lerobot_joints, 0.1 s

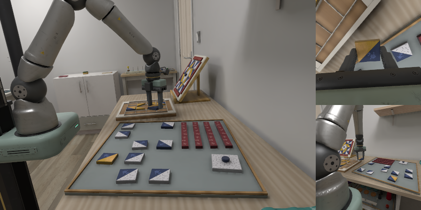R joints 3 30 24 108 -17 45 -19, 511 131 80, 0 0 -100, 75 -66 0, 51. Torso joints 471. Base. Camera 502 -781 337, 2 96 -27, 100 -4 -7
{"j1.pos": 3.1, "j2.pos": 30.3, "j3.pos": 23.7, "j4.pos": 108.0, "j5.pos": -16.7, "j6.pos": 45.4, "j7.pos": -18.8, "grip.pos": 46, "t1.pos": 470.8, "forward.pos": 0.0, "left.pos": 0.0, "turn_left.pos": 0.0}

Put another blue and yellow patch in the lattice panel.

{"j1.pos": 1.5, "j2.pos": 31.1, "j3.pos": 26.1, "j4.pos": 107.3, "j5.pos": -18.2, "j6.pos": 45.5, "j7.pos": -23.2, "grip.pos": 44, "t1.pos": 470.8, "forward.pos": 0.0, "left.pos": 0.2, "turn_left.pos": 0.0}
